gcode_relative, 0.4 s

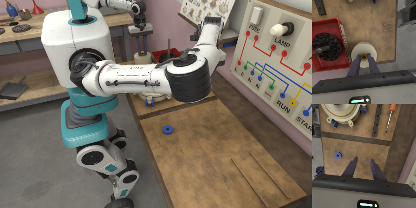R 449 -240 153, 1 0 -100, 100 -4 1, 50. L 362 291 85, 0 0 -100, -100 2 0, 27. Base. Camera 68 -761 649, 25 70 -67, 94 -35 -2

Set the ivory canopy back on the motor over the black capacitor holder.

T2 G91 G1 X-0.9 Y-0.7 Z6.9 A0.0 B0.0 C0.2 S0.3
